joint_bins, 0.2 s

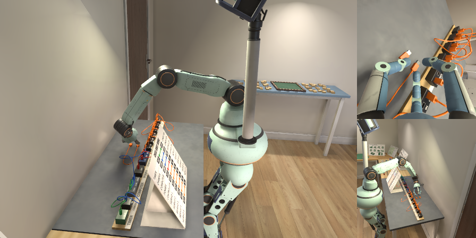R joints -15 66 76 128 -64 28, 550 -29 52, -3 -73 -69, -91 -27 32, 30, tips 0 -23 147, 19 12 147, -20 12 147. Torso joints 313. Base. Camera 188 1374 843, 6 -91 -41, -100 -8 4

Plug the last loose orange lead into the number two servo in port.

128 130 125 130 126 127 53 128 128 128 128 128 128 128 128 128 128 128 128 128
